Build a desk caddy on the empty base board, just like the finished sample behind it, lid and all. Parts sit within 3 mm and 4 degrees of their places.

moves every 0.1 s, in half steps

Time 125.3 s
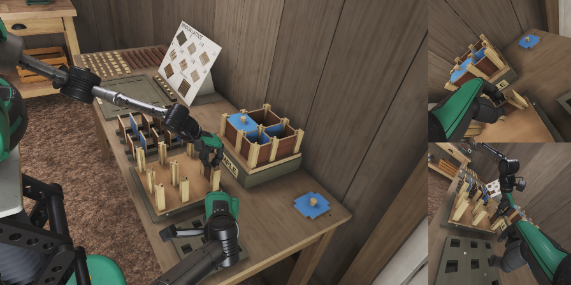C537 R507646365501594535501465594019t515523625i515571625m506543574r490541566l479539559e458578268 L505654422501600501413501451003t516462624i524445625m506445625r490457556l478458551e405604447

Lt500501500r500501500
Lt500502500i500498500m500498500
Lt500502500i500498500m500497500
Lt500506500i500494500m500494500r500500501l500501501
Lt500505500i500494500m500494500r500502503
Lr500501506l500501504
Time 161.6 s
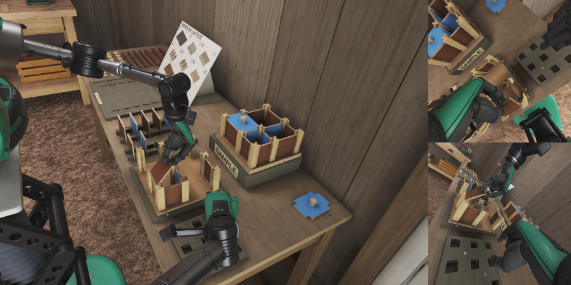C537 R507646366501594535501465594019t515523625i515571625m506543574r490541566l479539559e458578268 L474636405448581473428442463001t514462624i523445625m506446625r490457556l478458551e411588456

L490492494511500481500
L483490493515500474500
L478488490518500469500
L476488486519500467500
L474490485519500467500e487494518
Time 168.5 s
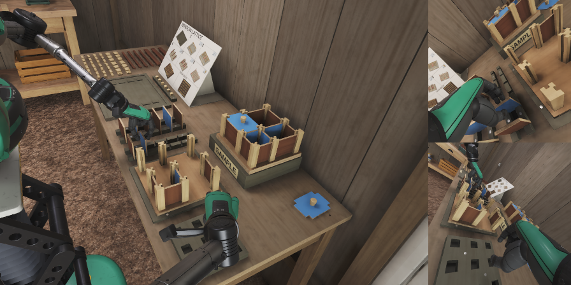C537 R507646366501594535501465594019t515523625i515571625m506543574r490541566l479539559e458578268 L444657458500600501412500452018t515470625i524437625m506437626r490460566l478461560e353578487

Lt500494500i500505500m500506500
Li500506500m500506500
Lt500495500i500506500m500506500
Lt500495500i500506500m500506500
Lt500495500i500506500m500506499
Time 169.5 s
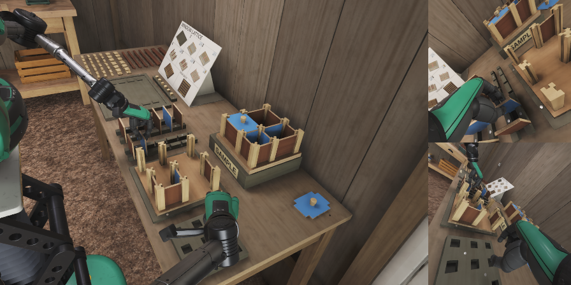C537 R507646366501594535501465594019t515523625i515571625m506543574r490541566l479539559e458578268 L444657458500600501412500452002t515462624i524445625m506446625r490460563l479461557e353578487

L500494500i499507498r500500497
L500486500t501486495l501500498
L500474500r500500497l500500498
L498466499499502502500
L500456500497512505500i498507497r500499497l500500498
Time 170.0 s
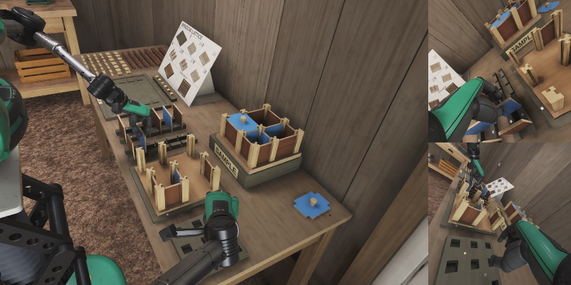C537 R507646366501594535501465594019t515523625i515571625m506543574r490541566l479539559e458578268 L444652458500600501412500452001t515462624i524445626m506445625r490460559l479461554e352576488

L502450501497524510500
L504444498496532511500
L507444492497534514500r499499499l500499499
L513444482497536514500
L517450475497536514500
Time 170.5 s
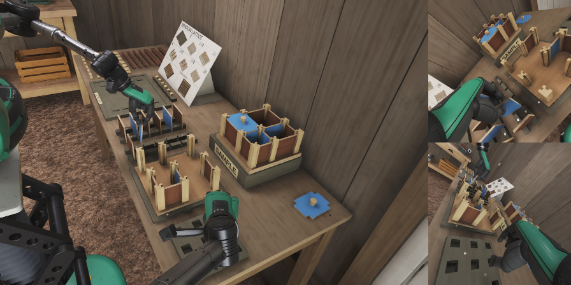C537 R507646366501594535501465594019t515523625i515571625m506543574r490541566l479539559e458578268 L445638457489599499403489477001t515462624i524445625m506445625r490459557l479460552e352570489

L523458465498536515500r500499499l500499499
L525466457501536514500e556488502
L528474451501536514500
L529482450501534514500
L530488448501534514500
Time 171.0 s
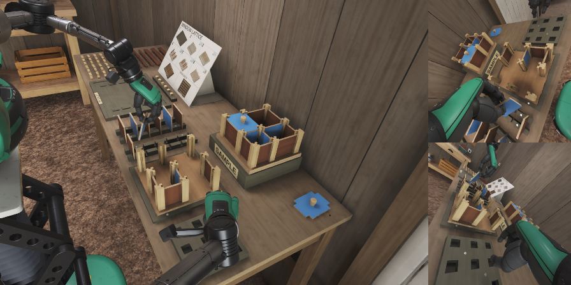C537 R507646366501594535501465594019t515523625i515571625m506543574r490541566l479539559e458578268 L451630446477597505403476508001t515462624i524445625m506445625r490458556l478459551e366568489

L529492445504536514500
L529496445505536512500
L529500445505534512500
L531502446506534513500
L530502443506536513500e577494466
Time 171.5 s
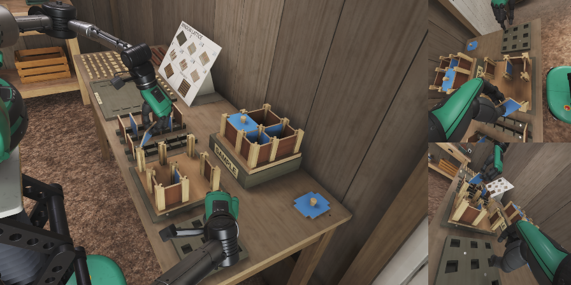C537 R507646366501594535501465594019t515523625i515571625m506543574r490541566l479539559e458578268 L459629432468593518414464536001t515462624i524445625m506445625r490458556l478459551e386569483

L530502443507536511500
L529502445508534509500
L527504444508534509500
L527502444510534510500
L527502444511536509500
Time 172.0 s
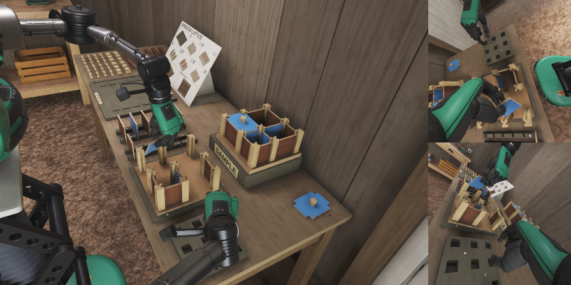C537 R507646366501594535501465594019t515523625i515571625m506543574r490541566l479539559e458578268 L466630418467588535433452557001t515462624i524445625m506445625r490458556l478459551e404568471

L527502444511536509500
L525502448509534508500
L523502451510530506500
L517504462509524505500
L512506470507518504500
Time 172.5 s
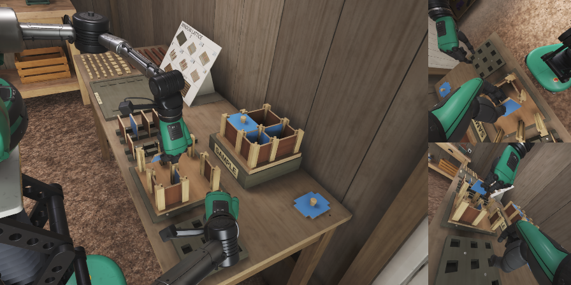C537 R507646365501594535501465594019t515523625i515571625m506543574r490541566l479539559e458578268 L473631406474582552455442568001t515462624i524445625m506445625r490458556l478459551e417568456

L506510485503510499500
L503512495501504498500
L499508502
hold
hold
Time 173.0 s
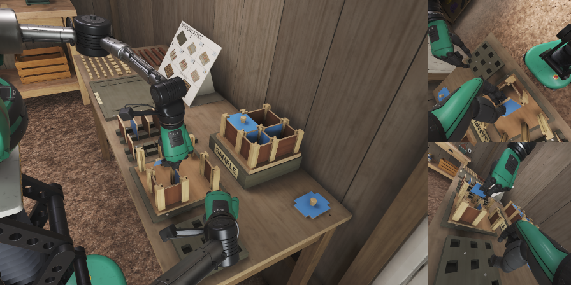C537 R507646366501594535501465594019t515523625i515571625m506543574r490541566l479539559e458578268 L474633404476581554459441569001t515462624i524445625m506445625r490458556l478459551e419569454

hold
hold
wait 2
L500502500497500501500
L499504497494500499500e497498505
L499506497
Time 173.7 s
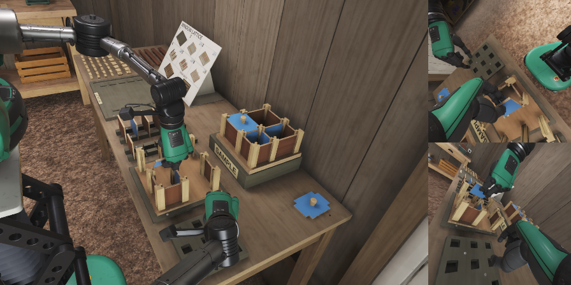C537 R507646366501594535501465594019t515523625i515571625m506543574r490541566l479539559e458578268 L474633404476582552458443571001t515462624i524445625m506445625r490458556l478459551e418569455

L498506499499502497500
L497508501
L496506500502500497500
L495504497
L495502497
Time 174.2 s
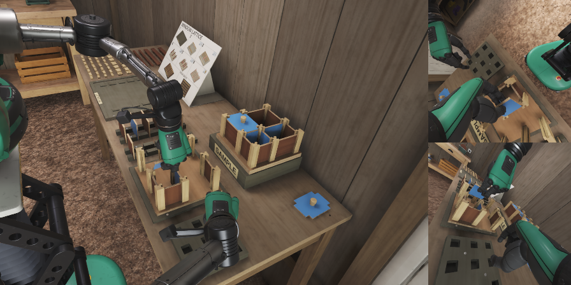C537 R507646366501594535501465594019t515523625i515571625m506543574r490541566l479539559e458578268 L473635403478582553457443571001t515462624i524445625m506445625r490458556l478459551e418569455

L498502499498498503500
L503504502495496509500
L508504502494498510500
L508504502495502509500
L503500502494502503500
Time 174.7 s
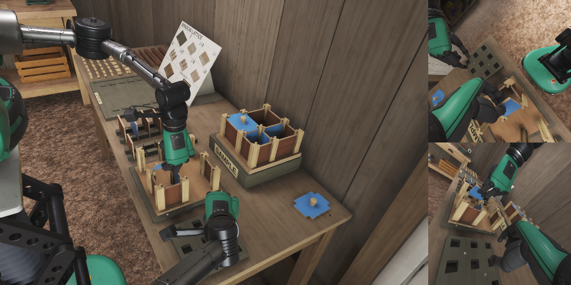C537 R507646366501594535501465594019t515523625i515571625m506543574r490541566l479539559e458578268 L474636404473583549461444573001t515462624i524445625m506446625r490458556l478459551e418570454

L501498503492502498500
L498494508488500493500
L493492512483500490500
L490490517474500485500
L488488521468500484500
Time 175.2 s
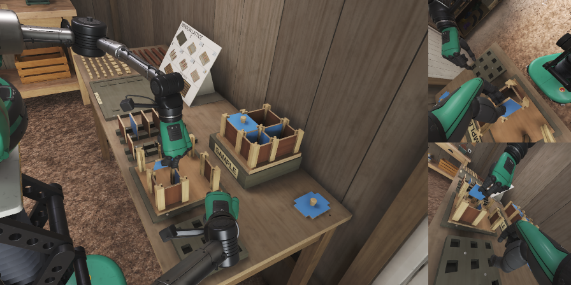C537 R507646365501594535501465594019t515523625i515571625m506543574r490541566l479539559e458578268 L473635406481591535457460581001t515462624i524445625m506445625r490458556l478459551e413572462

L486488524465500480500
L485492526465498480500i498508496m500507497r500499499l500499500
L484494528465498480500e428522553
L485498526466500483500e428522544
L487506523471500483500
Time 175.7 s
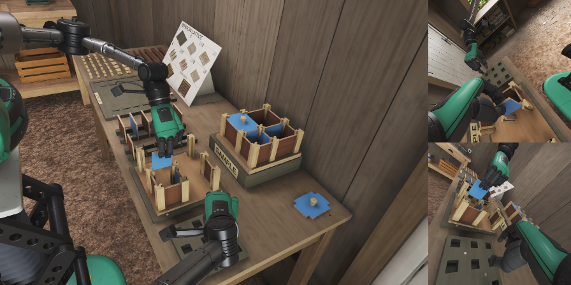C537 R507646366501594535501465594019t515523625i515571625m506543574r490541566l479539559e458579268 L470634411497600506452493588001t515461624i524445625m507445626r490457556l478458551e395578476

L490514517477500487500
L494512510488500493500
hold
hold
hold
